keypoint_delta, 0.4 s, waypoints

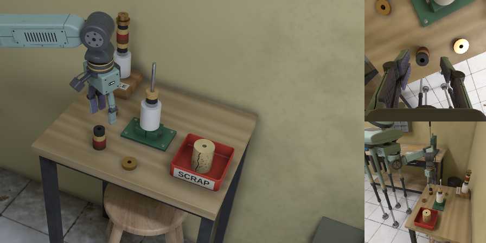R -122 798 977, 6 100 5, 67 0 -74, 53. Camera 920, 7 64 77, 99 -10 0

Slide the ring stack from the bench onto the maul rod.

R492529501487501488486501488
